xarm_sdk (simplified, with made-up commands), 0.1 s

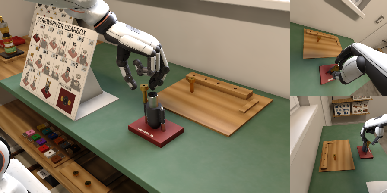R 525 -18 156, -2 0 -100, 77 -64 -1, 33, tips 22 40 176, 33 94 178, 9 94 178, -14 57 94, -30 55 85. Base. Camera -20 -633 566, 58 65 -49, 71 -70 -8
arm.set_servo_cartesian([525.4, -18.3, 155.9, -179.5, 0.8, 50.0])
arm.set_gripper_position(206)
arm.move_thumb(21.7, 39.5, 176.2)
arm.move_index(33.3, 93.8, 178.1)
arm.move_middle(9.2, 93.9, 178.5)
arm.move_ring(-13.9, 57.1, 93.6)
arm.move_little(-30.0, 55.3, 84.9)
base.move(0.0, 0.0, 0.0)

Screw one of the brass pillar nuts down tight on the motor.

arm.set_servo_cartesian([524.7, -19.0, 157.0, -180.1, 0.0, 63.7])
arm.set_gripper_position(205)
arm.move_thumb(21.9, 40.3, 176.3)
arm.move_middle(9.2, 93.6, 178.4)
arm.move_ring(-14.0, 57.2, 93.1)
arm.move_little(-30.5, 55.6, 84.6)
base.move(0.0, 0.1, 0.0)
